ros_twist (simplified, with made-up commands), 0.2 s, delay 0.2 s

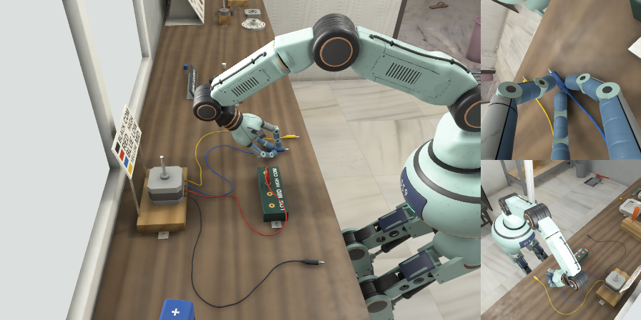R 417 -132 18, -74 -4 -67, 67 3 -74, 15, tips 0 -16 146, 14 7 147, -14 7 146. Base. Camera 595 759 723, -7 -77 -64, -100 9 0

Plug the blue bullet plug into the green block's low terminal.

twist: {linear: {x: 0.000, y: 0.000, z: 0.000}, angular: {x: 0.00, y: 0.00, z: 0.00}}
gripper: {position: 0.014}
thumb: {thumb_x: 0.000, thumb_y: 0.000, thumb_z: 0.000}
index: {index_x: -0.029, index_y: -0.013, index_z: -0.009}
middle: {middle_x: 0.030, middle_y: -0.017, middle_z: -0.009}
cmd_vel: {linear: {x: 0.000, y: 0.000}, angular: {z: 0.00}}
